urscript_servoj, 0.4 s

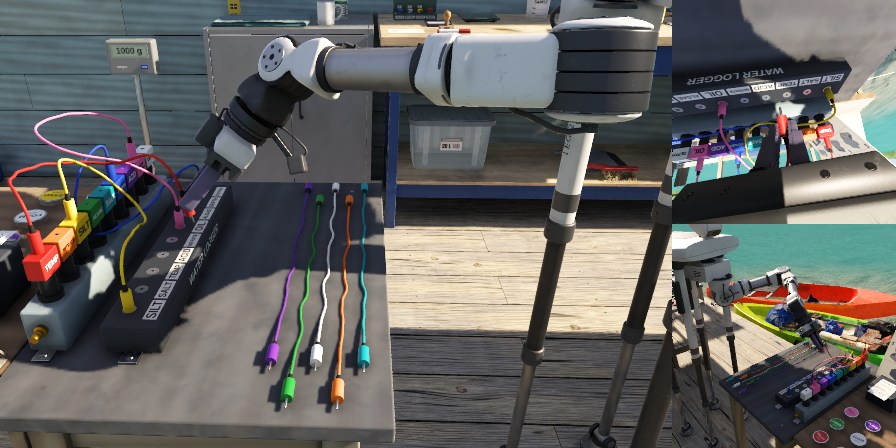R joints -54 101 93 112 -65 -58 -59, 840 -46 148, 64 -12 -76, 19 98 1, 13. Torso joints 628. Base. Camera 862 699 479, -26 -85 -46, -95 30 -1
servoj([-0.9382, 1.7703, 1.6295, 1.9606, -1.1341, -1.0059, -1.0249])
rq_move(226)
set_torso([0.628])
set_base([0.000, 0.000, 0.0000])

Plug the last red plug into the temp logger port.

servoj([-0.9447, 1.5998, 1.7068, 1.8389, -0.8781, -0.7288, -0.9135])
rq_move(240)
set_torso([0.636])
set_base([0.000, 0.000, -0.0001])
